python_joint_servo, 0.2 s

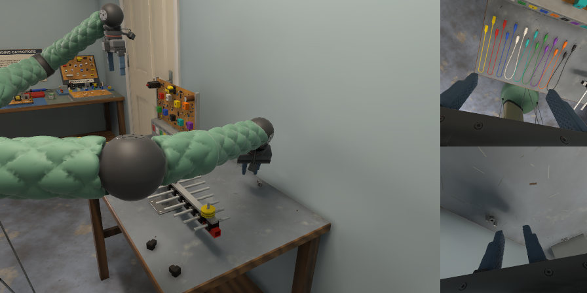R joints 92 12 -101 63 -65 59 -41, 967 142 77, 4 48 -88, -100 10 1, 30. L joints 130 88 -97 123 109 -116 67, 491 535 368, 0 0 -100, 47 -88 0, 110. Torso joints 551. Camera 674 -834 577, 17 91 -38, 98 -17 3
right.servo_j([1.608, 0.210, -1.757, 1.101, -1.130, 1.024, -0.708])
right.gripper.move(0.030)
left.servo_j([2.260, 1.539, -1.695, 2.144, 1.908, -2.024, 1.164])
left.gripper.move(0.110)
torso.move(0.551)

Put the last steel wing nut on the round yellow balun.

right.servo_j([1.513, 0.171, -1.659, 0.934, -1.064, 1.038, -0.950])
